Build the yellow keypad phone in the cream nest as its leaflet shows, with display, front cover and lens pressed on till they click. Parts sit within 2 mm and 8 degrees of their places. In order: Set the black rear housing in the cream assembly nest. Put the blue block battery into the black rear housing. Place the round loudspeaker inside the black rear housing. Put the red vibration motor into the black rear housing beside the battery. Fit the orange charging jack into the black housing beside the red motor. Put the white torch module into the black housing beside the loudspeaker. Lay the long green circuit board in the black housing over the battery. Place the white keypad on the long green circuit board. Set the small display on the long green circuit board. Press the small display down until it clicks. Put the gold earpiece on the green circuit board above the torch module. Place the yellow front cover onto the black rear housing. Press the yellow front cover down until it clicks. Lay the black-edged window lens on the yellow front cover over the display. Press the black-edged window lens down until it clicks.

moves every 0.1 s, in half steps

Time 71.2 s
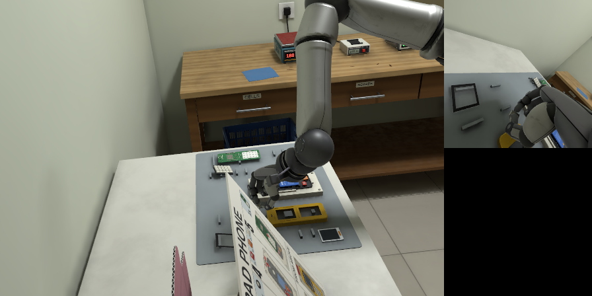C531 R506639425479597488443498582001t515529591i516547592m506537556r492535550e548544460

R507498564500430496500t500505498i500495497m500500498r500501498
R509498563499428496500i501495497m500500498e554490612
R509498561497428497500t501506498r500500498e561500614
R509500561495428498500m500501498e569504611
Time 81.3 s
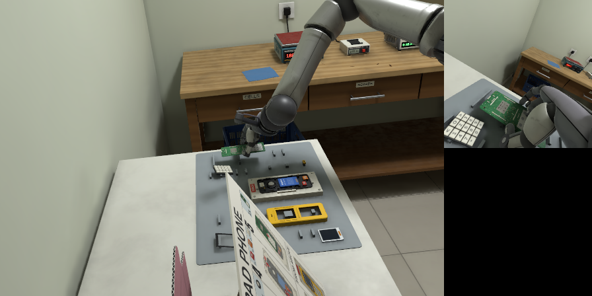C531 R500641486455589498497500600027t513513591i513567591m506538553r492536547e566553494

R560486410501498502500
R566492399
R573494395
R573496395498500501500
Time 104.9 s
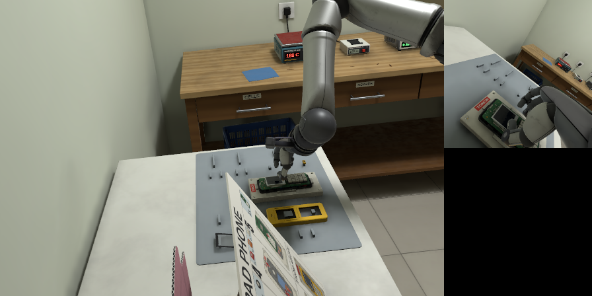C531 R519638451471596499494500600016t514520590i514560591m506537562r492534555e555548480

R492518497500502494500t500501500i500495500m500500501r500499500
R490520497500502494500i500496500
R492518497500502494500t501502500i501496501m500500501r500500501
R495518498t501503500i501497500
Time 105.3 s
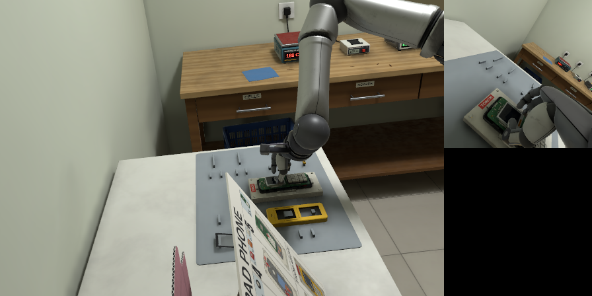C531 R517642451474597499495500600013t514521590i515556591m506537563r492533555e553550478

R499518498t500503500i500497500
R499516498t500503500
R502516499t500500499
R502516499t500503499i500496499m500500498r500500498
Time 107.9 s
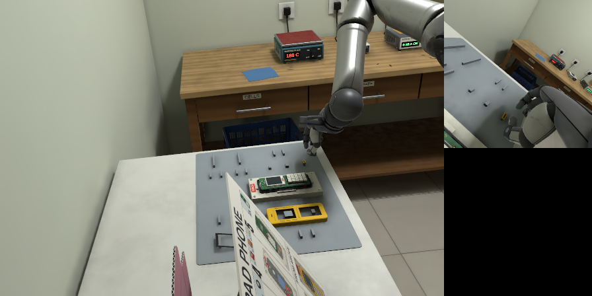C531 R541640475475597499494500600009t515524591i514555592m506537562r492534556e582555505

hold
hold
hold
hold
hold
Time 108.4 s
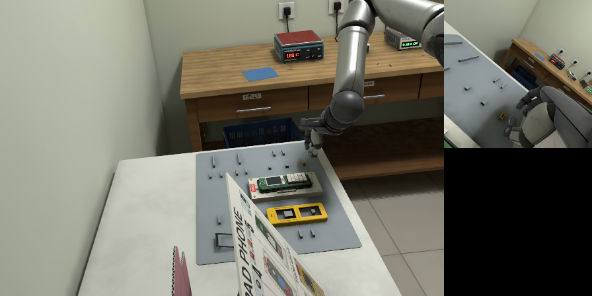C531 R542642476475597499495500600009t515524591i514555592m506537562r492534556e582556505

hold
R499500498
R499500496
hold
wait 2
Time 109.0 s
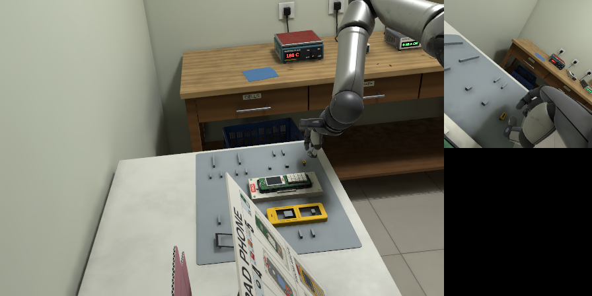C531 R542642476475597499495499600009t515524591i514555592m506537562r492534556e582556506

hold
R490518497498500511500
R484534498498500518500e494540502
R484542498498500518500e484532498
R489536498
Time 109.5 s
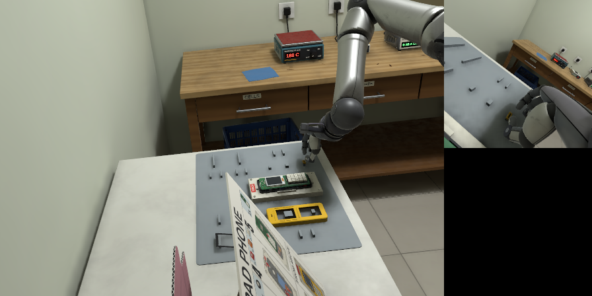C531 R540646476468595499495500600009t515524591i514555592m506537562r492534556e582561506

R492522497
hold
hold
hold
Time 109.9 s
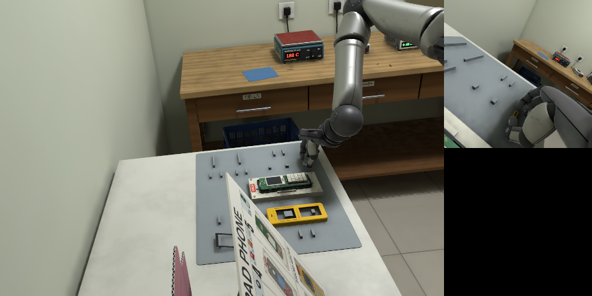C531 R539649476466594498495500600009t515524591i514555592m506537562r492534556e579561505

hold
Rt500504500i501495500
Rt500505500
Ri501494500
Ri500494500
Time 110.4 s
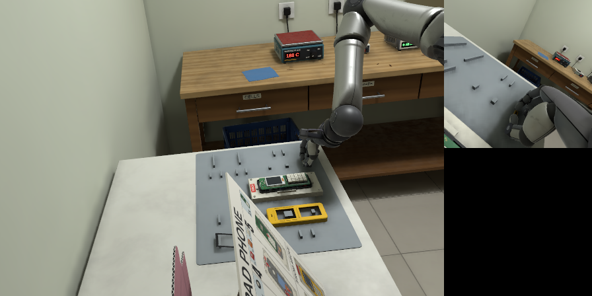C531 R539649476466594498494500600003t515528591i515550592m506537562r492534556e579561505

Rt500498499i500498499
Rt501501498i501496497m500500499r500500498
R501500497t501503497i501496496m500500497
R501494497i501497498r500500497
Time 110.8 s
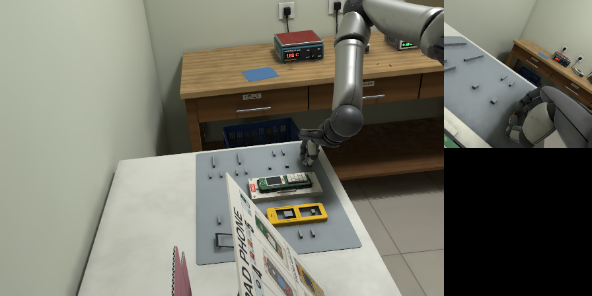C531 R539649476466594498495500600004t515526590i516549591m506537561r492534554e579562505

R501486497t500506498i500496499m500500497
R499478498m500500497r500500498
R499474498r500500498
Ri501495497m500500497r500500498
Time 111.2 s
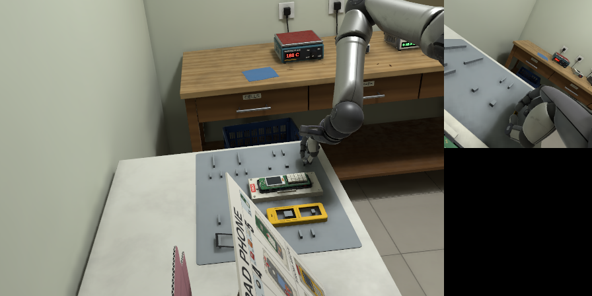C531 R539646476466594498494500600004t515527590i515549592m506537557r492534552e581561506

hold
Rm500500498r500500498
Rm500500498r500500498
hold
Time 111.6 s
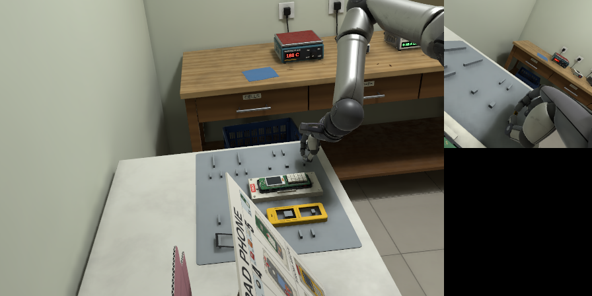C531 R539645476466594498494500600004t515527590i515549592m506537554r492534549e581560506

hold
R496488495m500501499r500501499
R492478490
R479472480e492498495
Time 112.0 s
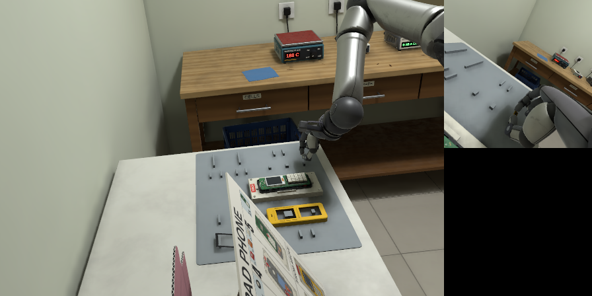C531 R538643475466594498495500600004t515527590i515549592m506538553r492535548e581559506

R467474470e473494485
R448480456r500501499
R433484442500502500500
R418490427
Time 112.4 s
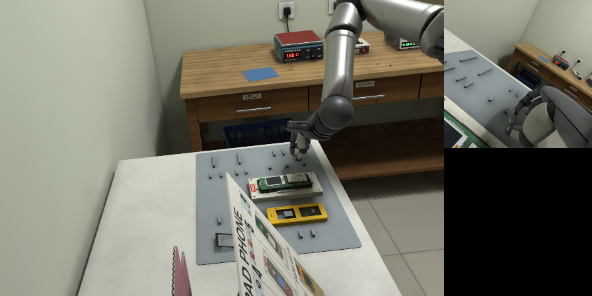C531 R529640469466594499495499600004t515527590i515549592m506538553r492536547e573556500

R410494417
R414498417
R424500424
R438504438
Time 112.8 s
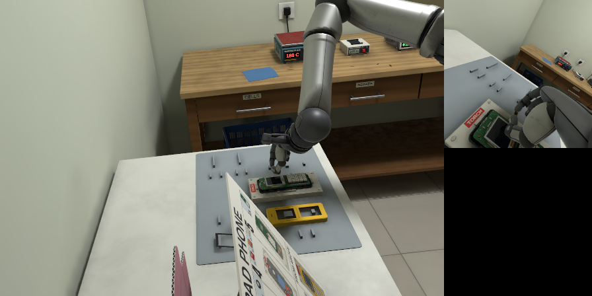C531 R515640457466594499496499600004t515527590i515549592m506538553r492536547e558552485

R452506452
R465510466
R479512478
hold
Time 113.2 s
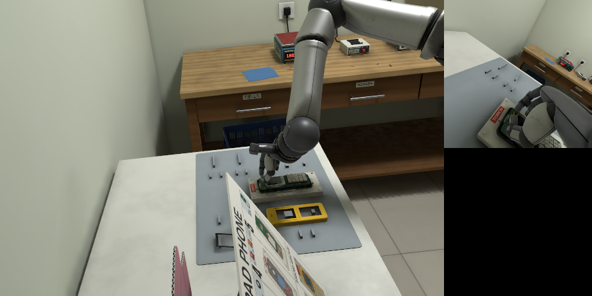C531 R510641452466594499496500600004t515527590i515549592m506538553r492536547e553553478

hold
Rt500504498i500497499
Rt500503498i500498499m500499502r500500501
Rm500499503r500500502
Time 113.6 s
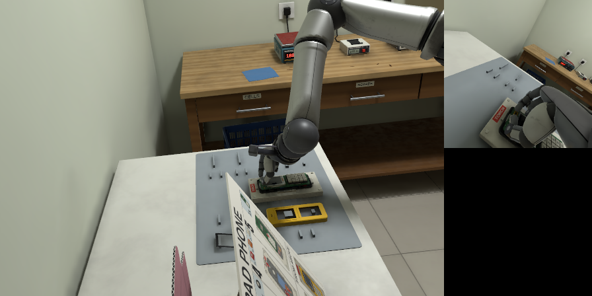C531 R509642451466594499495500600004t514527590i515549592m506537554r492536548e552553477

Rt500503499r500499503
Rm500500502
hold
R502498499
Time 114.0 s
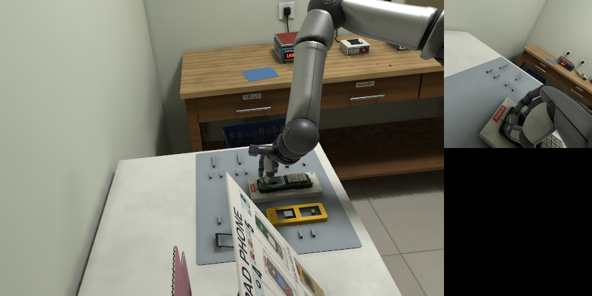C531 R509642451466594499495500600004t514527590i515549592m506537556r492535550e552553477

hold
hold
R504504499
R505510496500498500500
R505512496
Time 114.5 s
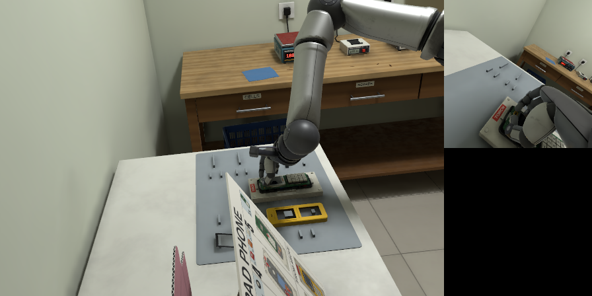C531 R509643451466594499495500600004t514527590i515549592m506537556r492535550e552553477

R503510497
R500506500
R501504502
R499502503
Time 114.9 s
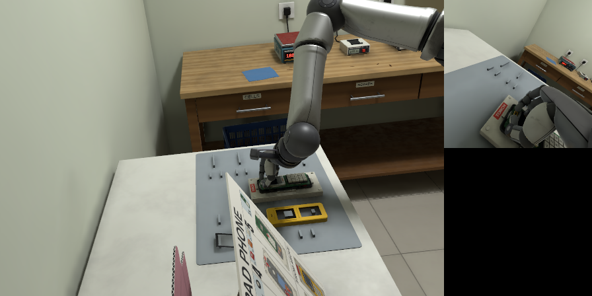C531 R509644451466594498495500600004t514527590i515549592m506537556r492535550e552554477

R499500503
R496500501
R496498500
hold
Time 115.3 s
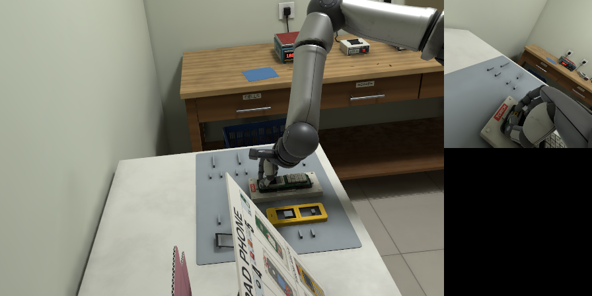C531 R509644452466594498495500600004t514527590i515549592m506537556r492535550e552554477

hold
R499500498
hold
hold
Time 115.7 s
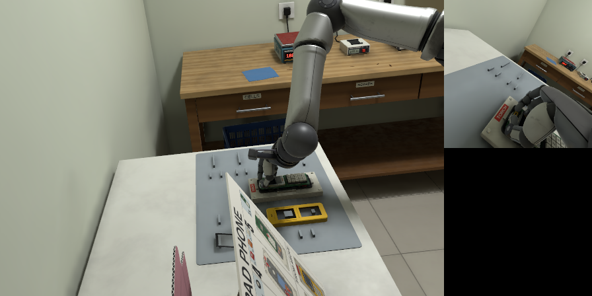C531 R508644452466594498495500600004t514527590i515549592m506537556r492535550e551554476

hold
hold
hold
R501500497
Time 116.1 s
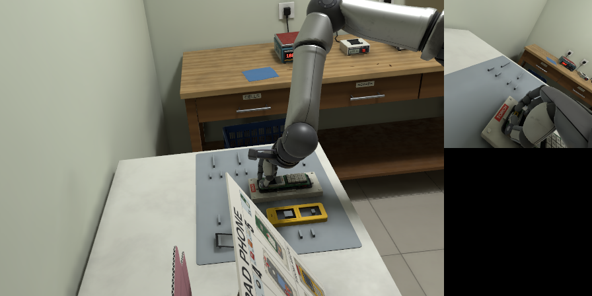C531 R508644452466594498495500600004t514527590i515549592m506537556r492535550e551554476

hold
hold
R503498497t500501499i500499499
R505498496t500499500i500499500
